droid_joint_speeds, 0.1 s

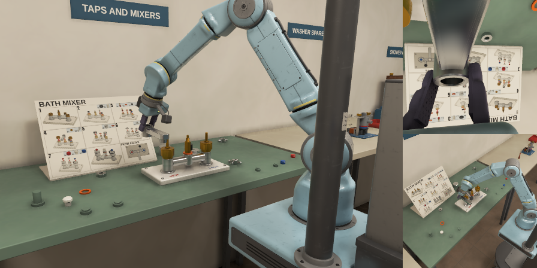R joints -29 27 -1 101 -12 33 0, 569 266 195, 38 16 -91, -39 92 0, 37. Torso joints 531. Base. Camera -388 697 397, 80 -56 -21, -57 -82 1

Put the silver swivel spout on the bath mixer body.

[0.66, -0.22, 0.26, 0.30, 0.25, -0.06, -0.60, 0.98, 0.000, 0.000, 0.000, 0.00]
